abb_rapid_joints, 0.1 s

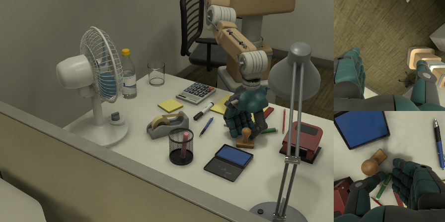R joints 51 13 40 15 -88 158, 667 -256 27, 2 1 -100, -90 -43 -2, 19, tips 0 -25 180, 43 20 184, 14 20 184, -14 20 184, -43 20 184. L joints -57 145 43 -12 80 -131, 468 701 419, 3 0 -100, 0 -100 0, 156, tips 0 97 180, 43 -93 183, 14 -93 183, -14 -93 183, -43 -93 183. Torso joints 535. Camera 1710 -717 815, -84 14 -53, 18 98 -3
T_ROB_R: MoveAbsJ [50.9,12.8,39.7,14.8,-87.5,158.1], vmax, fine, tool0;
T_ROB_R: g_MoveTo 18.8;
T_ROB_R: Set_thumb [0.0,-24.6,180.2];
T_ROB_R: Set_index [42.7,20.0,183.8];
T_ROB_R: Set_middle [14.2,20.0,183.8];
T_ROB_R: Set_ring [-14.2,20.0,183.8];
T_ROB_R: Set_little [-42.7,20.0,183.8];
T_ROB_L: MoveAbsJ [-56.7,145.3,42.5,-11.7,80.4,-131.3], vmax, fine, tool0;
T_ROB_L: g_MoveTo 156.4;
T_ROB_L: Set_thumb [0.0,96.6,180.2];
T_ROB_L: Set_index [42.7,-93.4,183.4];
T_ROB_L: Set_middle [14.2,-93.4,183.4];
T_ROB_L: Set_ring [-14.2,-93.4,183.4];
T_ROB_L: Set_little [-42.7,-93.4,183.4];
Set_torso [534.7];

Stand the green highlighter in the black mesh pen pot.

T_ROB_R: MoveAbsJ [50.6,12.8,40.1,14.7,-87.3,158.1], vmax, fine, tool0;
T_ROB_R: g_MoveTo 10.5;
T_ROB_R: Set_thumb [0.0,-19.6,180.2];
T_ROB_R: Set_index [42.7,14.0,183.8];
T_ROB_R: Set_middle [14.2,14.0,183.8];
T_ROB_R: Set_ring [-14.2,14.0,183.8];
T_ROB_R: Set_little [-42.7,14.0,183.8];
T_ROB_L: MoveAbsJ [-56.6,145.2,42.6,-11.8,80.4,-131.3], vmax, fine, tool0;
